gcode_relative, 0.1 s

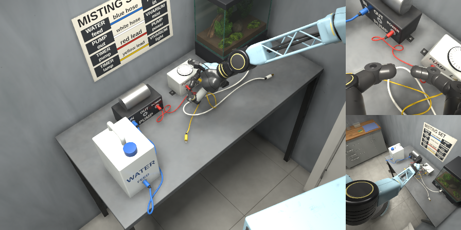R 843 77 123, 42 58 -70, 85 -51 9, 23, tips 0 -24 158, 30 124 157, 0 22 160, -30 123 159. Camera -18 392 1106, 61 -17 -78, -36 -93 -8

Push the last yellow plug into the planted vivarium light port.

G91 G1 X-5.4 Y3.6 Z1.5 A-0.2 B0.2 C5.2 S22.9
